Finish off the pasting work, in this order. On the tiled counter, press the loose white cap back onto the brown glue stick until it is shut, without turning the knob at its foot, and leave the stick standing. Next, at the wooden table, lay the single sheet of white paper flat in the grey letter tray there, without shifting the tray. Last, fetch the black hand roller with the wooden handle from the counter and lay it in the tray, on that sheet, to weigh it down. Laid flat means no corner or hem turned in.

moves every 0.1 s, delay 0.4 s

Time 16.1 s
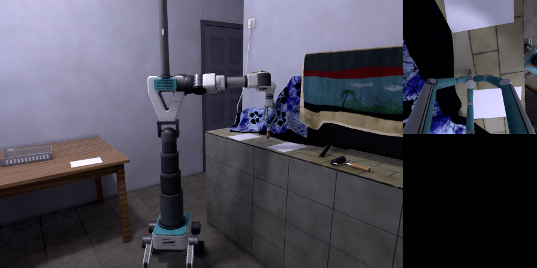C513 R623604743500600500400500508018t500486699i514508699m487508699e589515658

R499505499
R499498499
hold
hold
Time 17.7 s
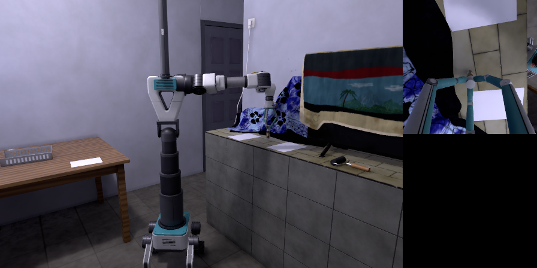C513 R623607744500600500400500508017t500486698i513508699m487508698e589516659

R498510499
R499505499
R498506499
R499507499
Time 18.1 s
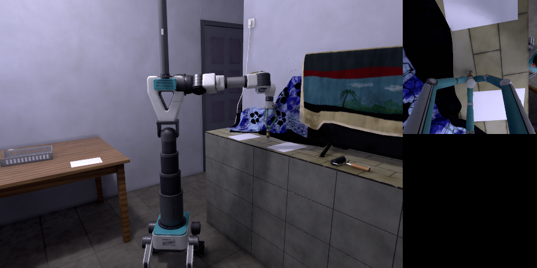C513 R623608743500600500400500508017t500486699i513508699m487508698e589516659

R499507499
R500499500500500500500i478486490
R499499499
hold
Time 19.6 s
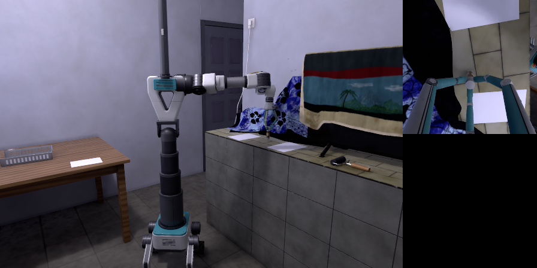C513 R623609743500600500400500508019t500485699i513509698m485508699e589516659

R499481499m496502500
R499482499t500495501i504501501
R499485499
R498489500
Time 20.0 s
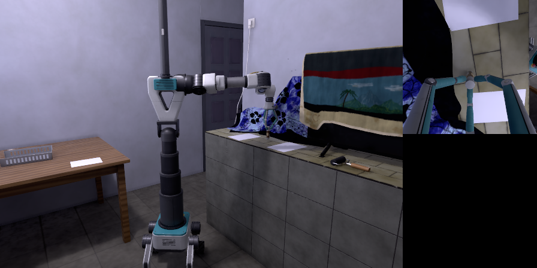C513 R623608743500600500400500508025t500482699i515510699m483510699e589516658

hold
hold
hold
hold
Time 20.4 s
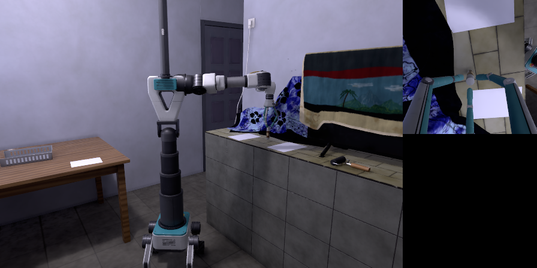C513 R623603743500600500400500508035t500476699i521512699m480512699e589515658

R497498500t500505500i496497500m504498500
R496498501
Rt500505500i495497500
Rt500505500i495498500m504498500
Rt500505500i495498500m503498500
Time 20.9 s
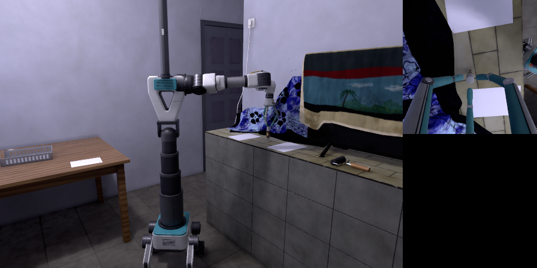C513 R623602743500600500400500508035t500476700i521512700m480512699e589515658

R499499499t500505500i495498500m504498500
Rt500505500i496497500m504498500
R499500499t500505500i496497500m503498500
Rt500505500i496497500m503498500
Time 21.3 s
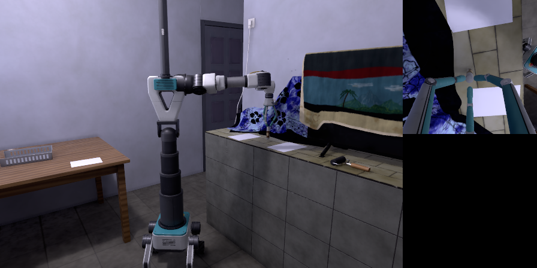C513 R623602744500600500400500508023t500482700i515509700m484509699e589515658

Rt500505500i495497500m503498500
R498499499t500505500i495498500m503498500
R498499499t500505500i495497500m503498500
Rt500504500m503498501
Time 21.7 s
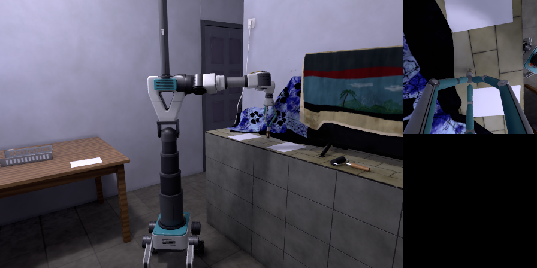C513 R623602744500600500400500508011t500489700i510505700m489507699e589515658

R499499499m504498500
Rt500503499m504497500
Rt500505498i495496497m503498498
Rt500507497i492495496m506496497
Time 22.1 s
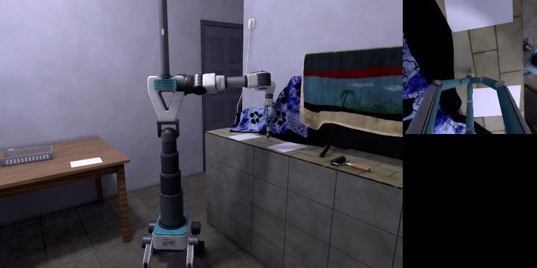C513 R623602744500600500400500508001t500494700i505504700m492505699e589515658

hold
R498499499
R498500499t500506498m506497498
R498502499
R499504499i493495497
R499505499t500505498
R499506498
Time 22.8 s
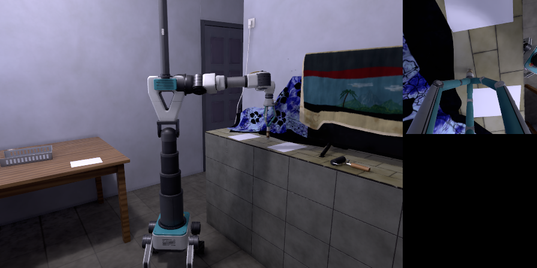C513 R623603744500600500400500508000t500496700i504504700m494503699e589515658

R498507498t500510496i488492495m511493495
R499509499t500515494i481488491m518490492
R499511499t500516494
R499512499
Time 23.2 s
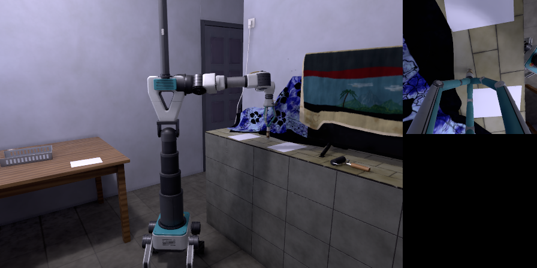C513 R623603744500600500400500508000t500496700i504504700m494504699e589515658

R499514499m517490492
R499516499
R499517499
R499519499
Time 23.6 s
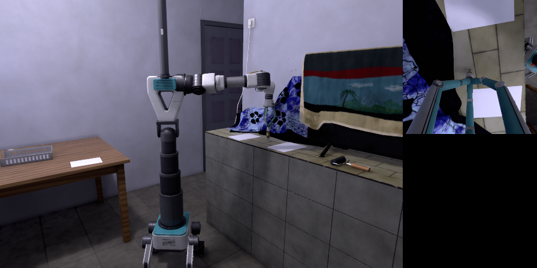C513 R623604744501600501400501508000t500497699i503504699m495503699e589515659

R499521499
R499522500
R499524500t500514495
R502502502500500500500
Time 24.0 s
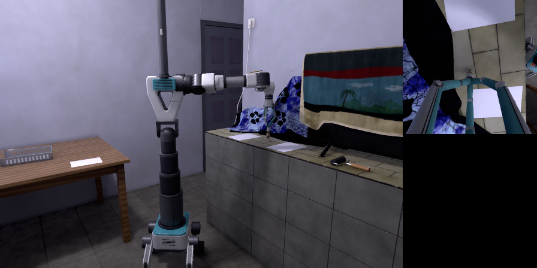C513 R623604744501600501400501508000t500497699i503504699m495504699e589516659

hold
hold
hold
hold
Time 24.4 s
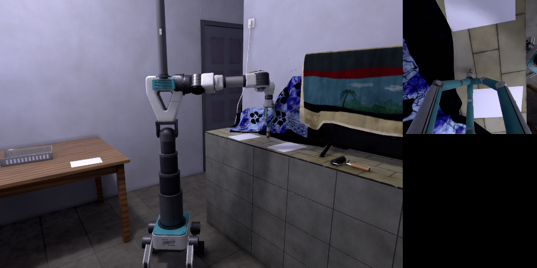C513 R623604744501600501400501509000t500497698i503505698m495504698e589516659

hold
R497502499
R498501499i482487492
R498500499
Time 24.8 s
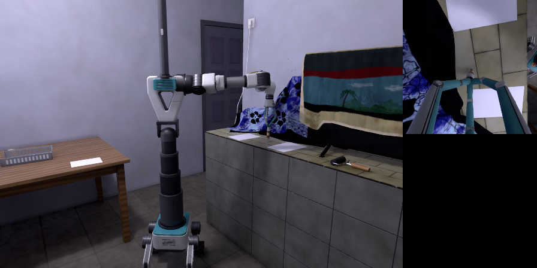C513 R624604744501600501400501509000t500497699i503504698m495503698e589516659

hold
R498498500
R498496499
R498491499
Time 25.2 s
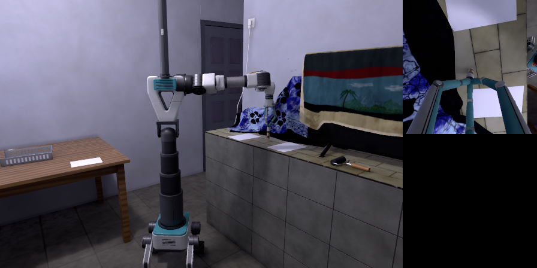C513 R624604744501600501400501509000t500497699i503504699m495503699e589515658

R499486499
R499486499
hold
R498495499
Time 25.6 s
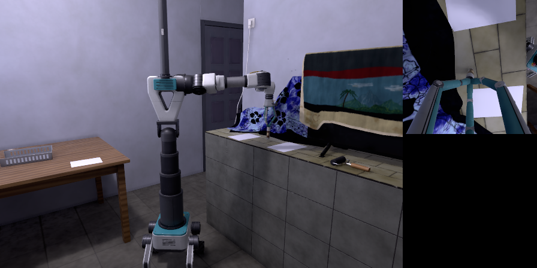C513 R623603744501600501400501509000t500497699i503504699m495503699e589515658

hold
Rt500511496i486490494m513492495
Rt500504499i494495498m505498499
hold
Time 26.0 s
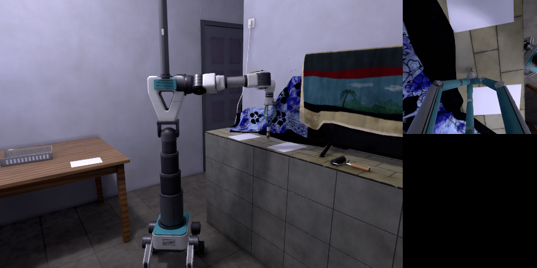C513 R624600744501600501400501509000t500497699i503504699m495503699e589515658

hold
R498491499t500500499i498498498m501499499
R497481500t500487500i510505500m491506500
R488471504500499500500t500475500i521511500m481511500
R474467511500497499500t500475500i523513500m480512500
